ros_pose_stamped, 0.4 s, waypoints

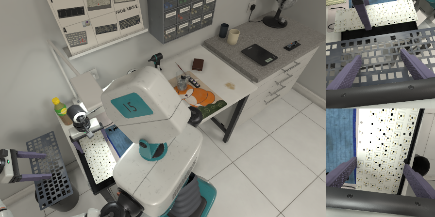R 432 42 76, -1 0 -100, 42 91 -1, 119. L 488 256 145, -27 -58 -77, -91 41 1, 100. Base. Camera -165 268 1021, 36 -51 -78, -82 -57 -1
right_pose: {position: {x: 0.4317, y: 0.0424, z: 0.0758}, orientation: {x: -0.215, y: -0.977, z: 0.002, w: 0.003}}
right_gripper: {position: 0.1188}
left_pose: {position: {x: 0.4878, y: 0.2561, z: 0.1455}, orientation: {x: 0.510, y: -0.790, z: 0.180, w: 0.287}}
left_gripper: {position: 0.0998}
base: {forward: 0.0000, left: 0.0000, turn_left: 0.000}

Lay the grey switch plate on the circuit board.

right_pose: {position: {x: 0.4373, y: 0.0730, z: 0.0378}, orientation: {x: -0.213, y: -0.977, z: -0.002, w: 0.003}}
right_gripper: {position: 0.1050}
left_pose: {position: {x: 0.4921, y: 0.2639, z: 0.1455}, orientation: {x: 0.511, y: -0.790, z: 0.180, w: 0.285}}
left_gripper: {position: 0.0900}
base: {forward: -0.0001, left: 0.0000, turn_left: 0.000}
